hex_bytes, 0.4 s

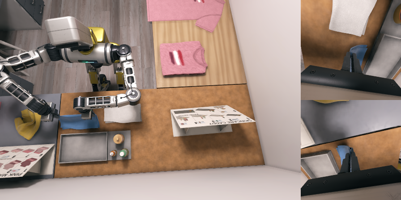R -596 1031 153, 1 99 -12, -5 12 99, 5. L -366 1032 166, 1 99 -12, 4 -12 -99, 6. Base. Camera 1123, 1 97 25, 100 -1 0

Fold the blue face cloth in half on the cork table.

7FFA939FA6FD7F6800F60802575A018FB8007F4EF4800800800
